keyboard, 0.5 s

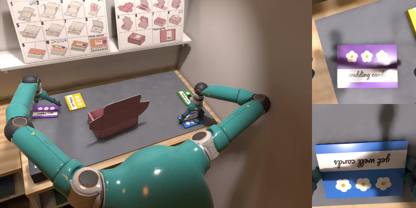R 334 1001 941, 0 100 1, 90 -1 44, 123, tips 0 -72 144, 12 68 146, -12 67 146. L -489 953 909, -7 94 33, 99 3 12, 126, tips 0 84 140, 12 -82 142, -12 -82 142. Base. Camera 1024, 9 69 72, 99 -13 0

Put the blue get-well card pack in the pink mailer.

R> x18 thumb 0 12 5 index 0 -12 1 middle 0 -12 2
